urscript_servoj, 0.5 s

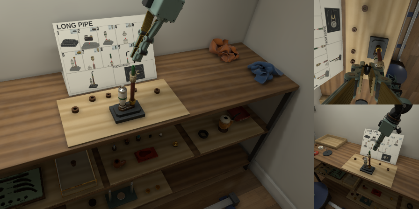R joints -25 51 71 11 79 -159, 769 404 252, -39 2 -92, -1 -100 -2, 11. Torso joints 158. Camera 453 -324 732, 37 64 -67, 90 -43 9
servoj([-0.4283, 0.8972, 1.2362, 0.1840, 1.3718, -2.7729])
rq_move(240)
set_torso([0.158])

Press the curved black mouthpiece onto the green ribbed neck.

servoj([-0.3966, 0.8178, 1.3213, 0.1638, 1.3923, -2.7986])
rq_move(254)
